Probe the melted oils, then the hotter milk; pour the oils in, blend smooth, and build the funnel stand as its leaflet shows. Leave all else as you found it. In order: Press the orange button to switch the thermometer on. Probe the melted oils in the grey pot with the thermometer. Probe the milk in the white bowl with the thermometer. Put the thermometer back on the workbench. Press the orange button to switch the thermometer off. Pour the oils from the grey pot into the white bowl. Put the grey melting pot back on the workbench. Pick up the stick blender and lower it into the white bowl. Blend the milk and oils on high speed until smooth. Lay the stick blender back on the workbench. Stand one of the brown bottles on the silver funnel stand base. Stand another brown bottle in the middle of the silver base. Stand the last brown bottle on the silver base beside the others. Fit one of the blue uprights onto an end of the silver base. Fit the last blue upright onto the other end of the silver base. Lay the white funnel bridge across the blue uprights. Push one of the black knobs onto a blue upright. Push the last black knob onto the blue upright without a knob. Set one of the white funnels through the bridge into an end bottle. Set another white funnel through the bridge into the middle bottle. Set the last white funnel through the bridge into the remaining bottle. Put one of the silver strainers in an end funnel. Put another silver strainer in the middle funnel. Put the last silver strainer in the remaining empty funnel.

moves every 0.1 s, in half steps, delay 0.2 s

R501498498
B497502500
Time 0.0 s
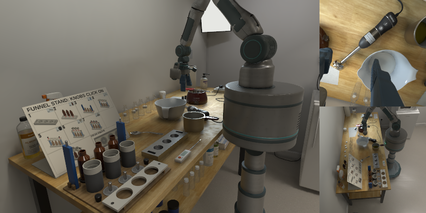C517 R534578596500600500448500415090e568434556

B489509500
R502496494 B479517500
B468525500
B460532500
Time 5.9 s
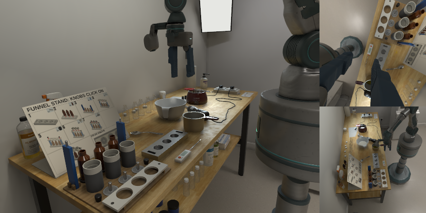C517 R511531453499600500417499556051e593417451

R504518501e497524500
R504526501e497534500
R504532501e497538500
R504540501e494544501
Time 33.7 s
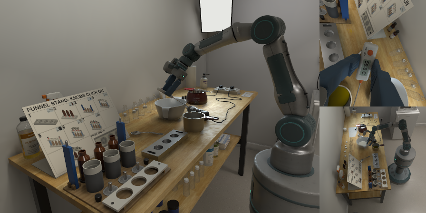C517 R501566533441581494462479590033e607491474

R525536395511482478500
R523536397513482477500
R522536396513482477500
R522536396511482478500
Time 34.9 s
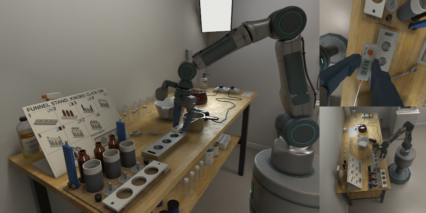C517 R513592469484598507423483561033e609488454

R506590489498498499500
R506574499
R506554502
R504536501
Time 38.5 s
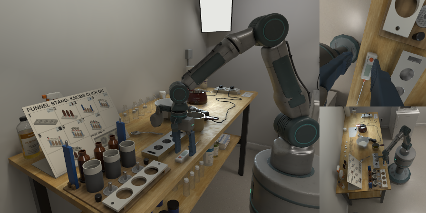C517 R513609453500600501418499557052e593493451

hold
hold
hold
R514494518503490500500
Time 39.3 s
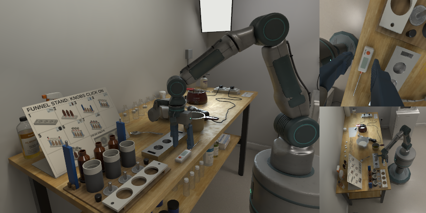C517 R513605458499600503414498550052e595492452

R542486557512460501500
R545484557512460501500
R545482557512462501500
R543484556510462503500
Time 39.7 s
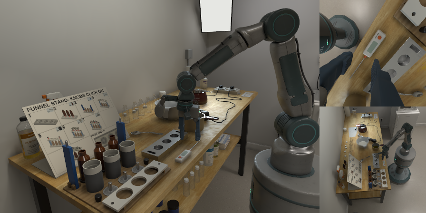C517 R521602469496599509403494524052e605489454

R543484556510462503503
R543484556512462501500
R543484556512462501500
R543484556512462501500
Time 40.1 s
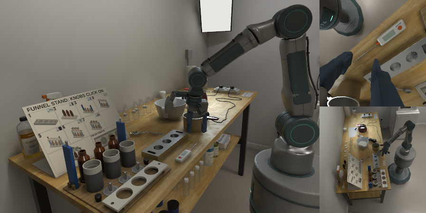C517 R530599481491598515400491496053e616487454

R543482556512462501500
R542482554512462501500
R542484554510462500500
R542484554510462500500
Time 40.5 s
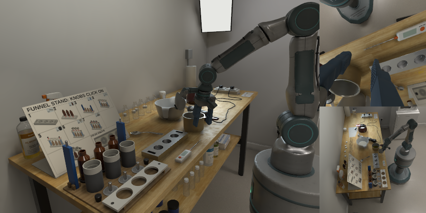C517 R539596492485597519406491467055e626485453

R542484554512462501500
R543484553513462503500
R544484554512462501500
R542484554513462500500
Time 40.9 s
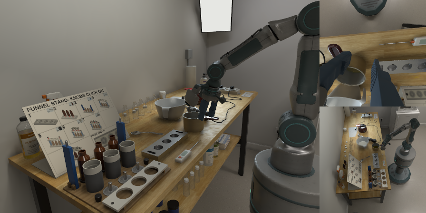C517 R547593504478595520419493442055e634485450

R540488550511464498500
R529506535508476499500
R517524518504488501500
R507524508503494500500
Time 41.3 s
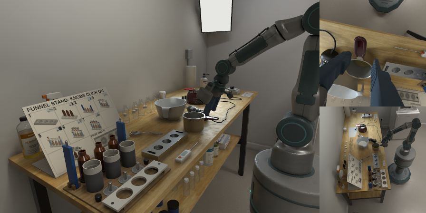C517 R556590515471593520438498421055e637485446

R503510502
hold
R502498497
hold
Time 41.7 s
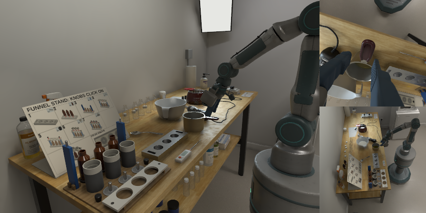C517 R558594518469593520444499417055e635485448

hold
hold
hold
R501498496
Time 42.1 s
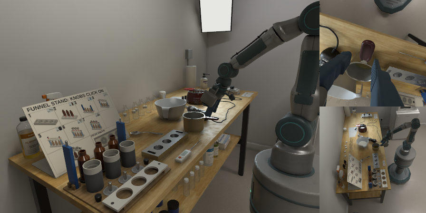C517 R558594518470593520444500417055e635485448

hold
hold
hold
R495520504
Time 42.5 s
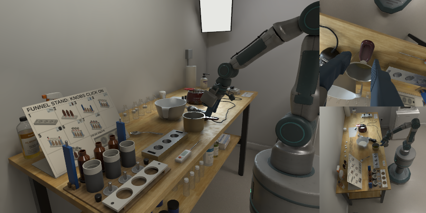C517 R558594518470593520444500417055e636485448

R488542509
R486554512
R489548512500500500491
R494538511
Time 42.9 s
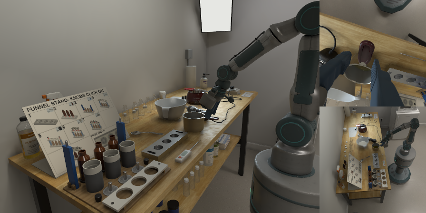C517 R556599518470593520443500417055e632485451

R497528510
hold
R502502501
hold
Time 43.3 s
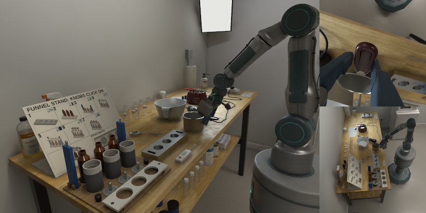C517 R554608521470593520444500417046e625486458

R501498498502500501460
R501498498500500500460
R501498498500500500467
hold
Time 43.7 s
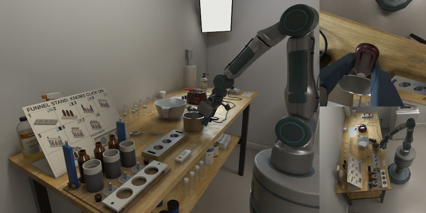C517 R554608522470593520444500417033e625486458

hold
hold
hold
hold
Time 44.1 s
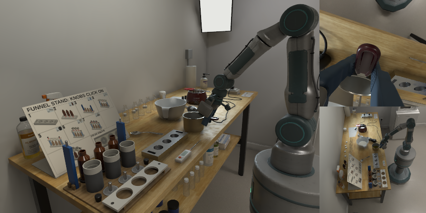C517 R554608522470593520443499418032e625486458

R501470498
R501444498
R501424498
R500418500
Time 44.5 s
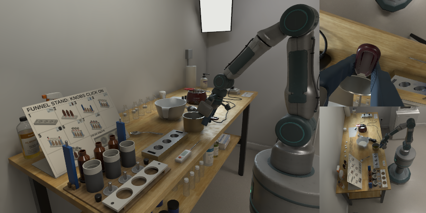C517 R554607522470593520444499417032e626486457

R499404502
R495392504
R473394515501506506500
R450408530498512509500
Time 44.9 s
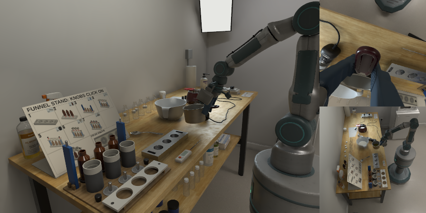C517 R554590521470593520444500417032e633485450

R423442542496518512500
R406470551495522516500
R399488556495526516500
R401490558495526516500
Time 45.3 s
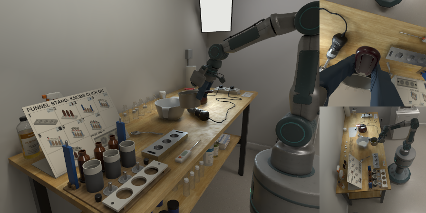C517 R545572527468593520437495422032e631485452

R400490555497524518500
R400490555495524519500
R400490555495526519500
R399492556497526518500
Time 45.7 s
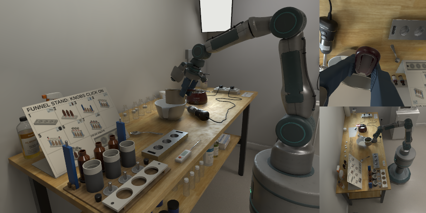C517 R524571539463590522425485436032e617487464

R400492555497524518500
R406490554495524516500
R424490543497520513500
R444492530500514510500
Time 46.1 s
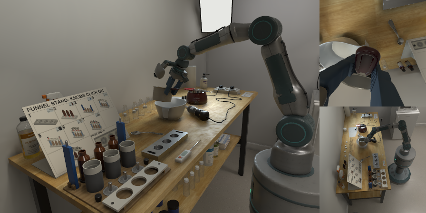C517 R502570551458587525417473452032e602493476

R471492515501508508500
R490492507
R500494500
R501496498
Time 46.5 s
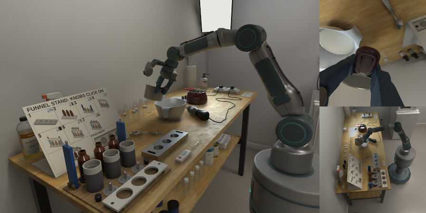C517 R490569558455585527414466462032e593499482

hold
R501496498504500501500
hold
hold
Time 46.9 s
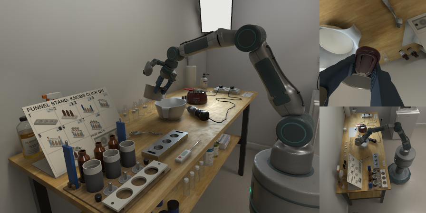C517 R489569559454585527414466462032e593499482

hold
hold
R504492501497500510500
R509488502494500521500
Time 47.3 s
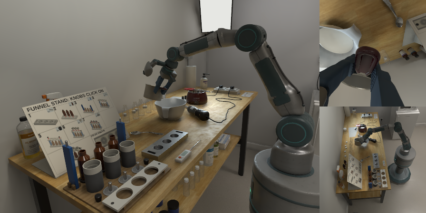C517 R489569558454584528414466462032e593499482

R515486504490502530500
R516484505487502533500
R518486509489502534500
R521486509489502534500
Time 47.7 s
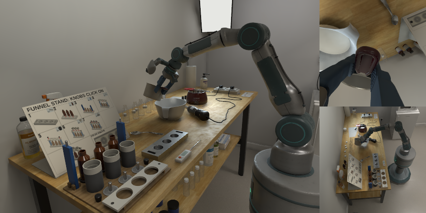C517 R490568559444579524419453464032e597497482

R522488507487502533500
R521488506487502533500
R520490507486502535500
R521492506486502535500
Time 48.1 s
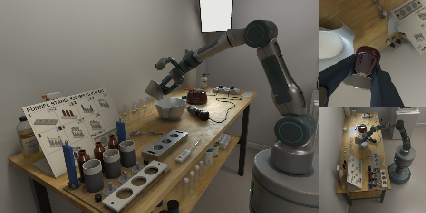C517 R494566561425564517434431470032e603495483

R520492507487502530500
R518492506491500526500
R516494505490500523500
R518494503490500523500
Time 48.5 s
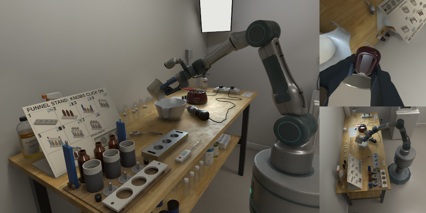C517 R498565563412546512453415479032e606495485

R516494502490500523500
R518494503492500524500
R516494505491500526500
R518494506489500524500
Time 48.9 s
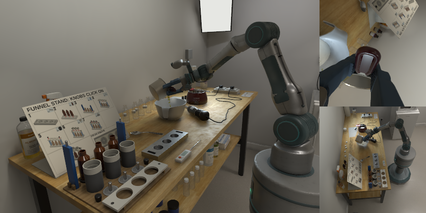C517 R501564564405531509468406485032e607496489

R519496505490500523500
R519494505490500523500
R519494505490502523500
R519494505492500524500
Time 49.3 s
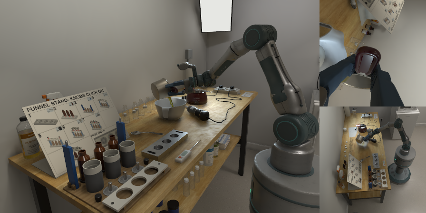C517 R505564566401515507485401493032e607498494

R521492506492500524500
R521492506489500524500
R521492506489500524500
R521494506492500524500
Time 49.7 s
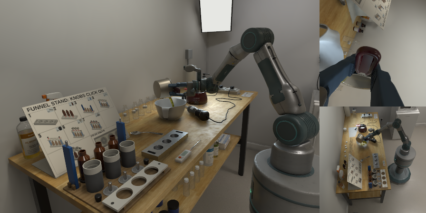C517 R509563568400498507502400500032e607501500

R518496506491500521500
R515498504492500517500
R510496500496500512500
hold
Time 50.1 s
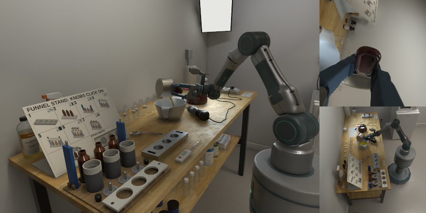C517 R513562570402482508518402507032e606505505

hold
hold
hold
hold
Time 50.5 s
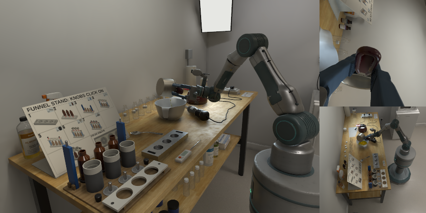C517 R514562570403478508523403510032e605507507

hold
hold
hold
hold
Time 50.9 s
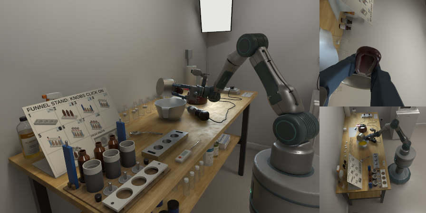C517 R514562570403478508523403509032e605506507

hold
hold
hold
hold
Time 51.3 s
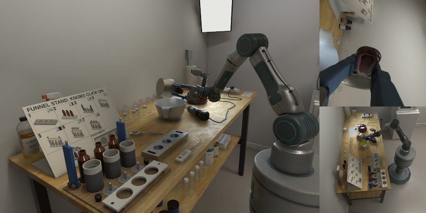C517 R514562570403478508523403509032e605506507

hold
hold
hold
hold
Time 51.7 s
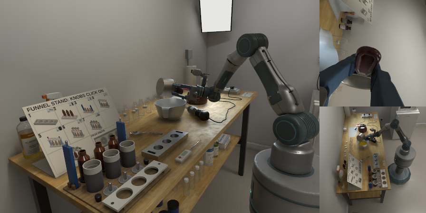C517 R514562570403478508523403509032e605506507

hold
R501496496
hold
hold
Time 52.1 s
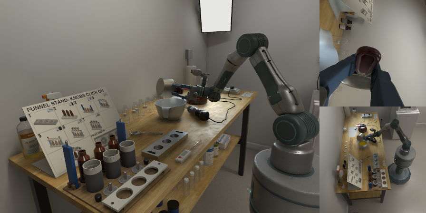C517 R514562570403478508523403509032e605506507

hold
hold
hold
hold
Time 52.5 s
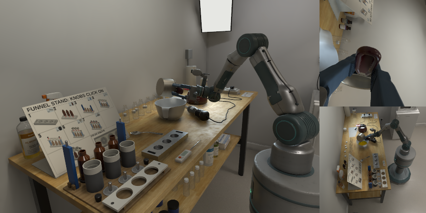C517 R514562570403478508523403509032e605506507

hold
hold
R492494494504500491500
R483494489509500482500
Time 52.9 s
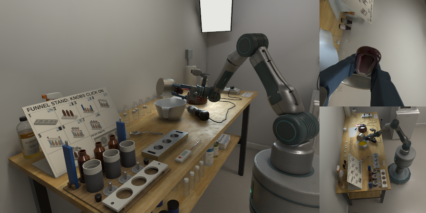C517 R514562570403478508523403509032e605506507

R475494483513500473500
R471496483514500468500
R471494483517500465500
R472494484518500466500
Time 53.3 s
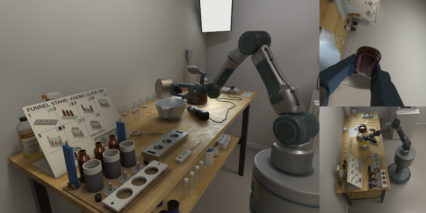C517 R511562568401489507511401505032e606503502

R472496484518500466500
R474496485515500467500
R474496485515500467500
R474498485518500466500
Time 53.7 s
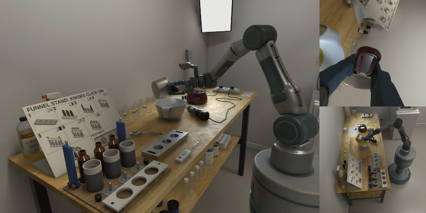C517 R504562566401514507485401493032e607498494

R474500485518500466500
R477498485515500467500
R477496485515500467500
R479496484518500466500
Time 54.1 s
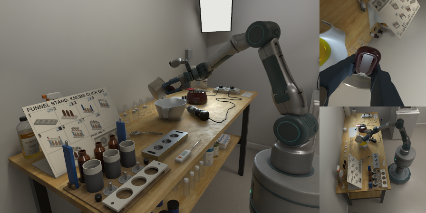C517 R498563563408538510461410482032e607495487

R497502478519496469500
R521504469520490470500
R553508457521484473500
R574510449521480476500
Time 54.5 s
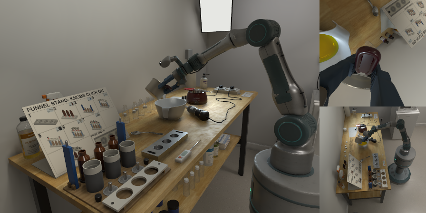C517 R495564560420558516440425472032e605494482

R587514443521480476500
R588516444519478475500
R587516443518478473500
R588518444518478473500
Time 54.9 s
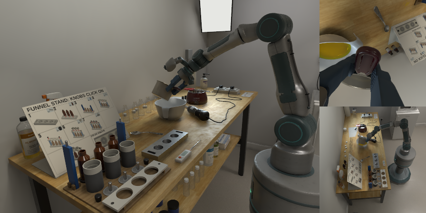C517 R508566550430570516432443454032e613489472

R588516444521478473500
R588514444521478473500
R588514444519478475500
R588518444519478475500
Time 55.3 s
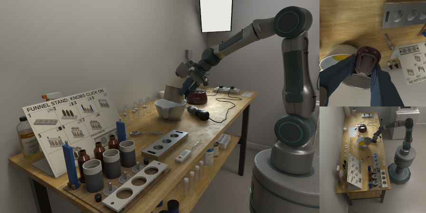C517 R526570539441579517432463437032e623486461

R587524446519478475500
R583536448518480476500
R564562459513484480500
R543586473508490486500
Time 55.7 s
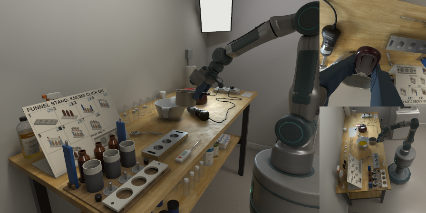C517 R544574528454586521438486423032e634485449

R521598486503494492500
R510596493
R505578496
R504560498
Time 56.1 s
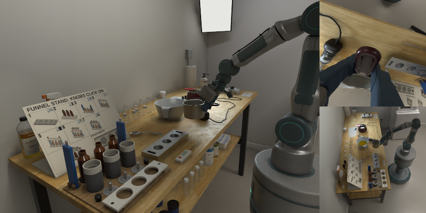C517 R554591522461589524444497417032e635485448

R504538498
R504526498
hold
R501502498
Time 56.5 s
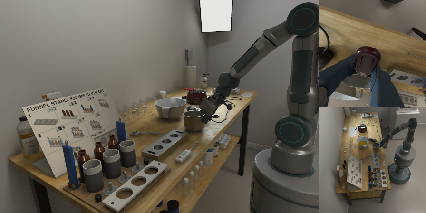C517 R554605522461589524444497417032e629485455

R501498498501502498500
hold
hold
hold
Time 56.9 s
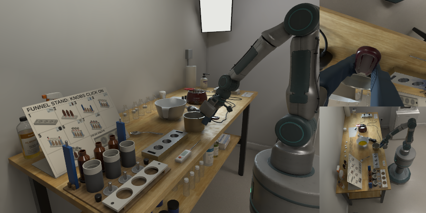C517 R554607522461589524444498417032e628485456

hold
hold
hold
R500500500
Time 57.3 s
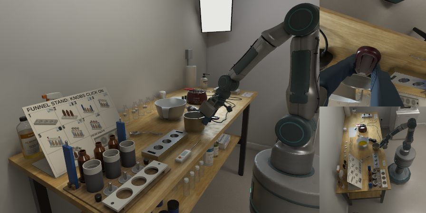C517 R554607522461589524443498418032e628485456

hold
hold
hold
hold
